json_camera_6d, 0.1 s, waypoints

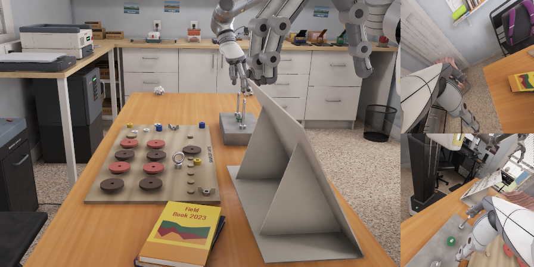R 139 -170 1272, 12 92 37, 20 34 -92, 95, tips 10 -5 134, 25 107 137, 7 106 135, -11 44 71. L 118 -71 392, -1 94 34, 96 -8 27, 104, tips 9 10 133, 25 -112 135, 6 -113 135, -11 -113 131. Base. Camera 453, 2 -94 -34
{"right": {"position": [0.139, -0.170, 1.272], "rotation": [0.971, -0.185, 0.148, 0.205, 0.337, -0.919], "gripper": 0.095, "thumb": [0.010, -0.005, 0.134], "index": [0.025, 0.107, 0.137], "middle": [0.007, 0.106, 0.135], "ring": [-0.011, 0.044, 0.071]}, "left": {"position": [0.118, -0.071, 0.392], "rotation": [-0.283, -0.330, 0.900, 0.959, -0.083, 0.271], "gripper": 0.104, "thumb": [0.009, 0.010, 0.133], "index": [0.025, -0.112, 0.135], "middle": [0.006, -0.113, 0.135], "ring": [-0.011, -0.113, 0.131]}, "base": [0.000, 0.000, 0.000]}

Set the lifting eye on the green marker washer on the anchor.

{"right": {"position": [0.099, -0.162, 1.213], "rotation": [0.973, -0.184, 0.141, 0.198, 0.339, -0.920], "gripper": 0.067, "thumb": [0.012, 0.011, 0.134], "index": [0.025, 0.095, 0.135], "middle": [0.007, 0.088, 0.135], "ring": [-0.011, 0.044, 0.071]}, "left": {"position": [0.118, -0.071, 0.392], "rotation": [-0.283, -0.331, 0.900, 0.959, -0.083, 0.272], "gripper": 0.104, "thumb": [0.009, 0.010, 0.133], "index": [0.025, -0.112, 0.135], "middle": [0.006, -0.113, 0.135], "ring": [-0.011, -0.113, 0.131]}, "base": [0.000, 0.000, 0.000]}
